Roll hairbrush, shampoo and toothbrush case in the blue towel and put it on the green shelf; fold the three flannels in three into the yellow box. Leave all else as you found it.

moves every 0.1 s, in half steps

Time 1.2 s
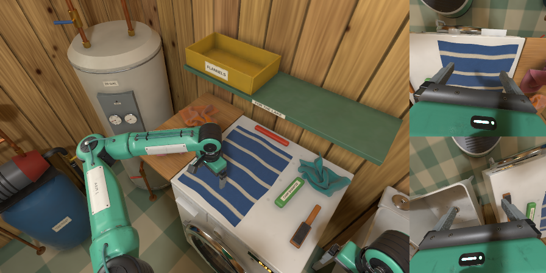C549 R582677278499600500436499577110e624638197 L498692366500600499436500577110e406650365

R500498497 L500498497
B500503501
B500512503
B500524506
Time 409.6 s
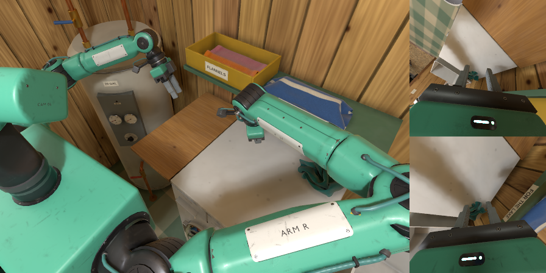C549 R539651379525592530506468595040e565581282 L468647429543585470523522595040e356625440

R536558473512526505500e516536472 L504544477498524475500
R538560477512526505500e516542474 L505544478498524475500
R539562481512526505500e515542476 L508540478499524476500
R541564482513526506500e513540475 L509540479499522476500
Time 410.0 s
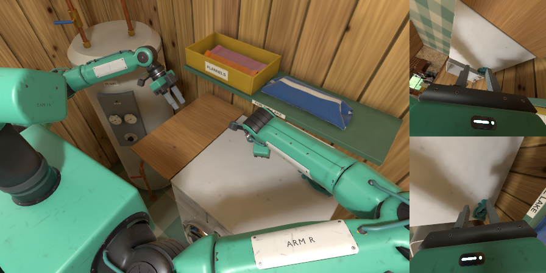C549 R548665374528590533526460588040e569590276 L470657425552576460544516588040e352636438

R542560483513526506500e511538478 L507540480498522475500
R542560483512524505500 L505540481498524475500
R541558488512524505500 L505540481498524475500
R548558493513522503500 L507538480495516475500e494544485
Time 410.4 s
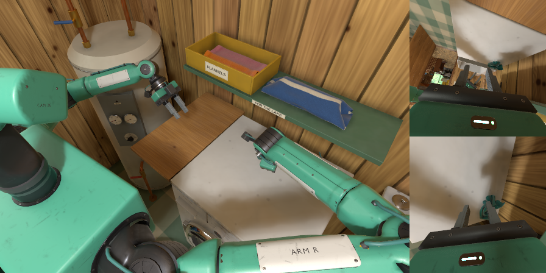C549 R558679372531588536543454577040e571599271 L472666421558564450561508579040e350646435

R554558498512518502500 L505538481490510474500e487544481
R557556506512514502500 L504538483488506474500
R560552516511512499500 L506536484486504476500
R563548521511512499500 L504532485488504477500
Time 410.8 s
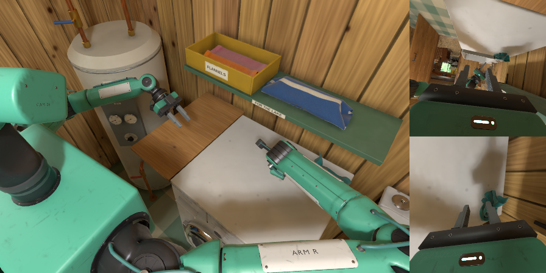C549 R571691374534585539552448568040e572606270 L473674417566548442565503576040e347656430

R560544524510510501500 L503528487489504478500
R546532520507508501500e501512524 L502522488492502485500
R530518514506506499500 L501514493495500491500
R513504506 L498504496497500495500
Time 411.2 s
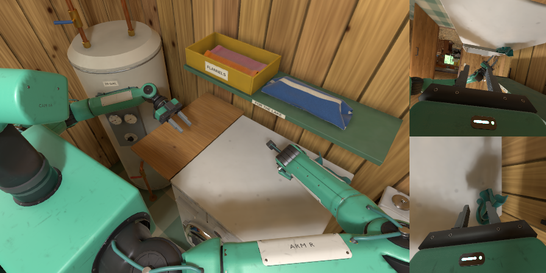C549 R581698378536584541556445563040e573610274 L474679416569538439566500575040e346664426

R501500498
hold
R498498499
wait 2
R497498500
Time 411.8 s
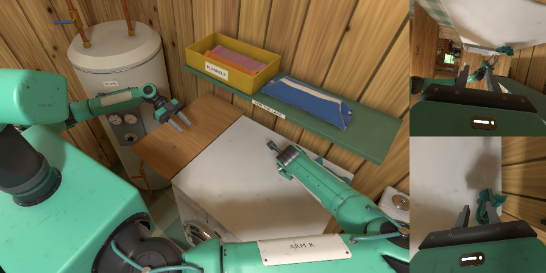C549 R581698378536583541556445562040e573610274 L474679416570537439566500575040e346665426

R497496503 L498498499
L499498502
R497498500
L498498499
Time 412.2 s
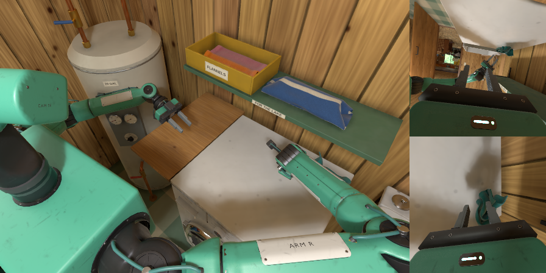C549 R581698379536584541556445562040e573610274 L474679416570537439566500575040e346665426

hold
R502498501
R511498509499500502500
R522502518
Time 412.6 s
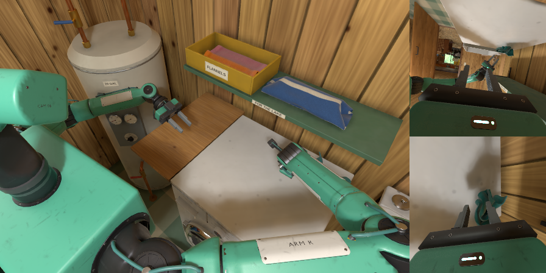C549 R583698381536584541556446563040e572610275 L474679416570537439566500575040e346665426

R528506526499500502500
R533510530496500502500
R533512530
R530516530499500502496
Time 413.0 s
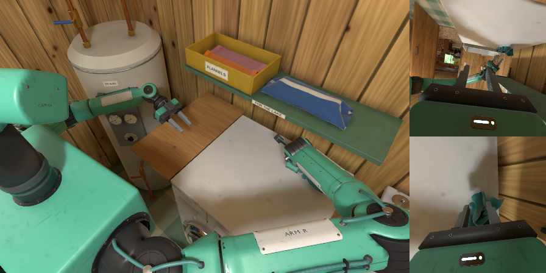C549 R590701387535585539557448564038e572611283 L474679416570537439566500575040e346665426

R530520530499500502500
R528524529e493512549
R524530525
R517530520
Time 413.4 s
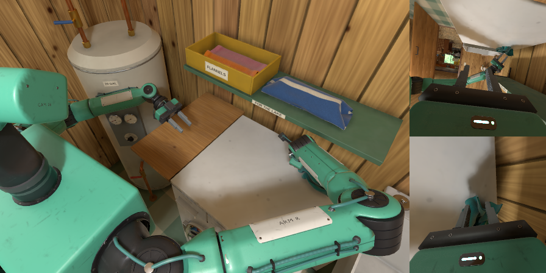C549 R596708394534586538557449564036e571614291 L474679416570537439566500575040e346665426

R513524513
R506512508
hold
R498498499
hold
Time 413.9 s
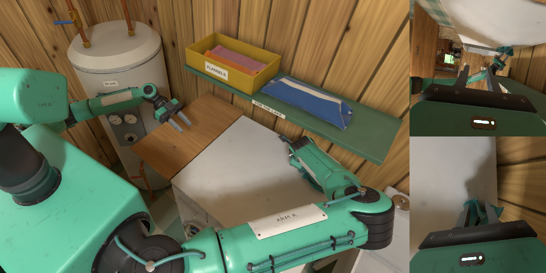C549 R597711395534586539557449564036e570616294 L474679416570537439566500575040e346665426

hold
R502504501
R503510503
R503516505
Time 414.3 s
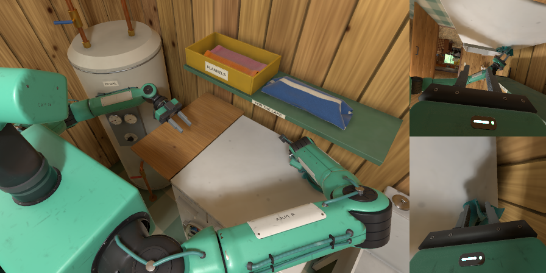C549 R598712396534586539557449564036e570617295 L474679416570537439566500575040e346665426

R505520509
R505522509
R506518508
R505514504
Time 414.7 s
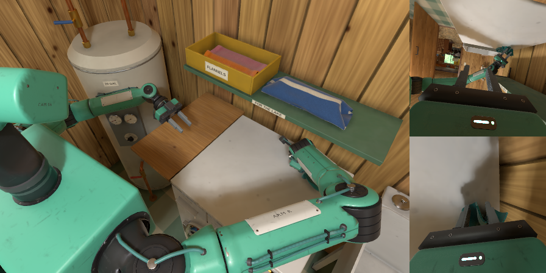C549 R600717398534586538557449564036e569621299 L474679416570537439566500575040e346665426

R502508504
R499502502
hold
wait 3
R500498497
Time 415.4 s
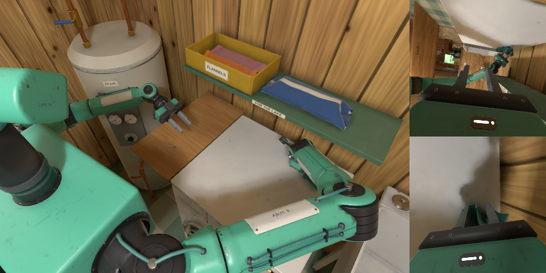C549 R600718399534586539557449564036e568622300 L474679416570537439566500575040e346665426

hold
hold
hold
R497498497500500500488
hold
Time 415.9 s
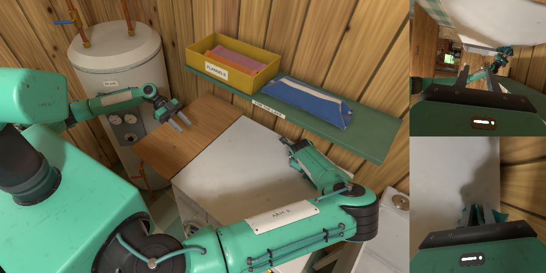C549 R600718399534586538557449564024e568622300 L474679416570537439566500575040e346665426

hold
hold
R498498499500500500488
hold
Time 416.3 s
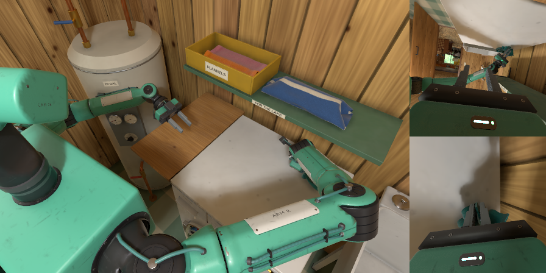C549 R600718399534586538557449564012e568622300 L474679416570537439566500575040e346665426

hold
hold
R498498499500500500488
hold
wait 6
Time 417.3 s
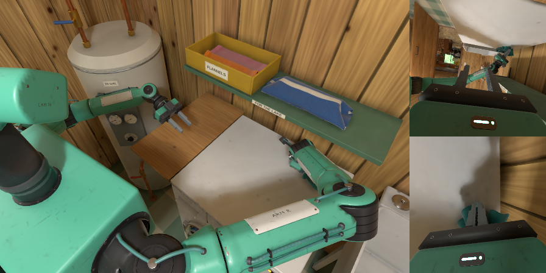C549 R600719399534586538557449564003e568622300 L474679416570537439566500575040e346665426

R486488486
R472478474
R461470465
R455464460497500500500e508472468
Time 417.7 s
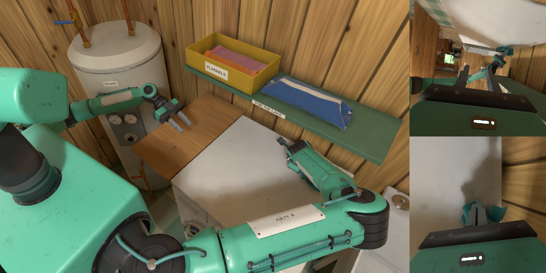C549 R595715394534586538557449564003e570619294 L474679416570537439566500575040e346665426

R451462459495500503500e506470468
R448460462493500505500e504468470
R448462462493500505500
R450458463492500506500
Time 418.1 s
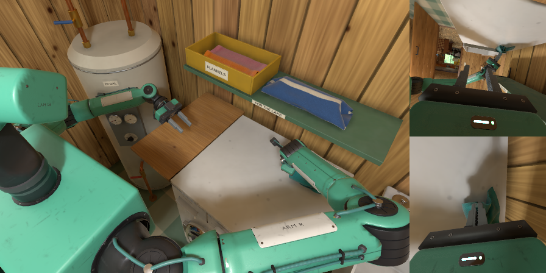C549 R585707386532588535558453566003e572612286 L474679416570537439566500575040e346665426

R450456463494500508500
R448456465494500508500
R450454469492500506500
R451452472492500506500
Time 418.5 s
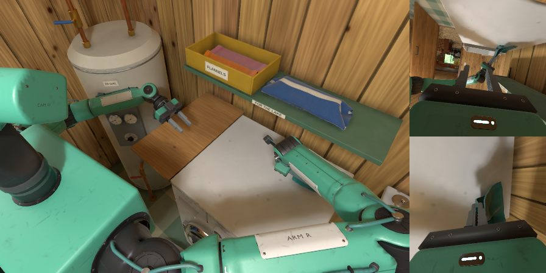C549 R575698379528591532560458568003e572607279 L474679416570537439566500575040e346665426

R452450473492500506500e497470487
R455446476492500506500
R455442479491500508500
R456442481491500508500
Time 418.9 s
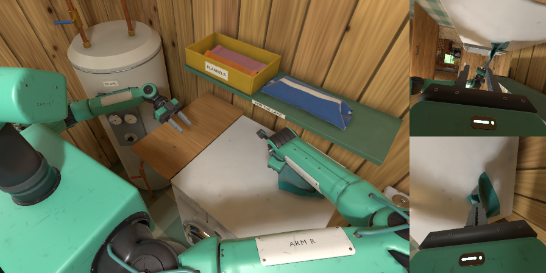C549 R565687374524593527562464570003e571601275 L474679416570537439566500575040e346665426

R459440484491500508500
R460440485491500508500
R459438487492500506500
R461438488492502506500e492468506
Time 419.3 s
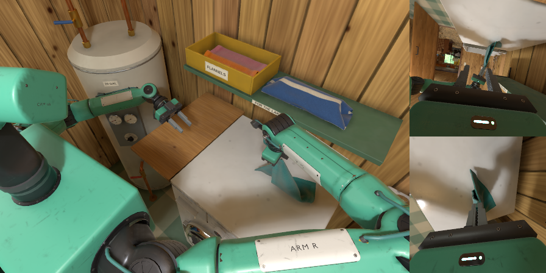C549 R555672370518596520563473572003e571596273 L474679416570537439566500575040e346665426

R461438491491502508500e491466511
R462436492491500508500e491470514
R461436494492500506500e491470514
R460438495492500506500
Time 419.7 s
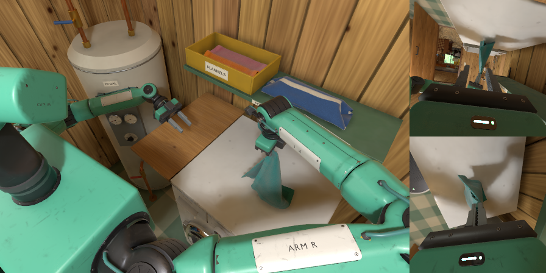C549 R547659368513598514565481574003e569588274 L474679416570537439566500575040e346665426

R459438500491500508500
R459438502491500508500
R458438507492500506500
R457440508493500505500
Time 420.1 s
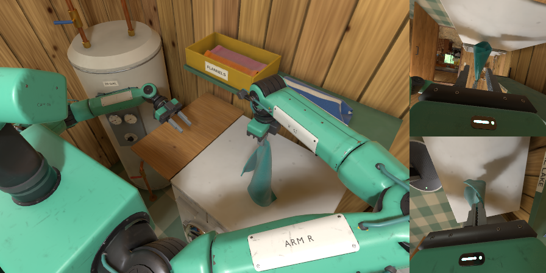C549 R539647369508599509566488574003e566582278 L474679416570537439566500575040e346665426

R455442510494500508500e483466533
R454444514494500508500
R452450520492500506500
R450458523492500506500
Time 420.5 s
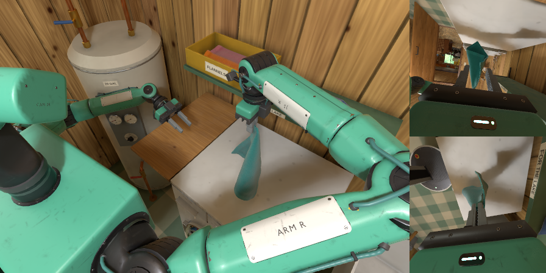C549 R528634373503600503566496575003e562575286 L474679416570537439566500575040e346665426

R459468521
R473480514497500503500
R486490504
hold
